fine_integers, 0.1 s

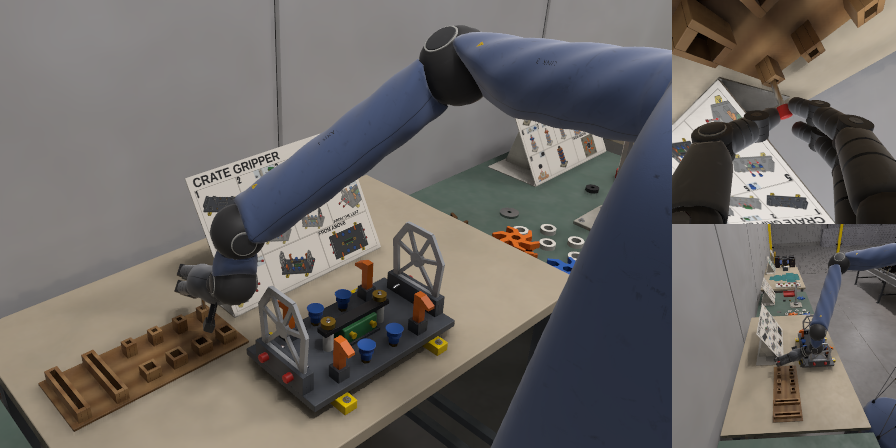R 993 -85 85, 79 -22 -57, 52 75 41, 10, tips 0 -15 177, 15 14 179, -15 21 178. Base. Camera -64 493 919, 65 -57 -50, -65 -76 1
99292,-8492,8454,8582,20101,1429,972,0,-1499,17656,1517,1376,17862,-1517,2070,17801,0,0,0

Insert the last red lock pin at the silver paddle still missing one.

99296,-8410,10160,8571,20104,1402,0,0,-582,17311,1517,-175,17251,-1517,2111,17808,-2,3,2
